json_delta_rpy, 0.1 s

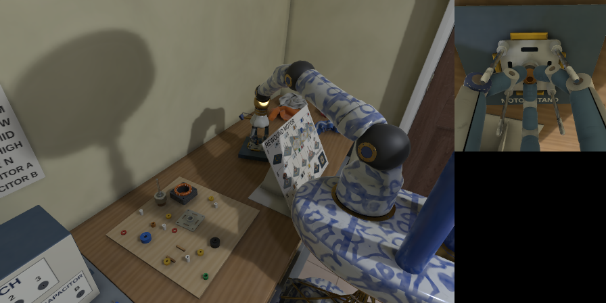R 578 -347 59, 5 1 -100, -19 -98 -2, 11, tips 0 -13 146, 11 6 146, -12 7 147. Base. Camera 64 634 681, 49 -69 -53, -82 -58 0

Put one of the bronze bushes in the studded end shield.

{"arm": {"position": {"x": 0.1, "y": 0.0, "z": -2.2}, "grip": 0.00}}
